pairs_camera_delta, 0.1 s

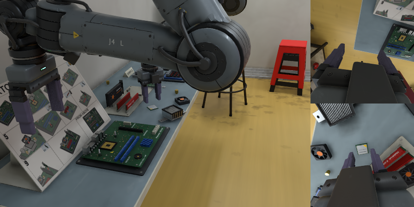R -13 -23 1237, 5 91 42, -89 23 -38, 46. L -238 27 643, 5 90 42, 27 -42 86, 94. Base. Camera 550, -5 -90 -42

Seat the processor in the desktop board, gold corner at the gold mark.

R: position x=+0 y=+1 z=+2 rotation rx=+0.1 ry=-0.1 rz=+0.0 grip=+4 | L: position x=+0 y=+0 z=+0 | base forward=+0 left=+0 turn_left=+0.0
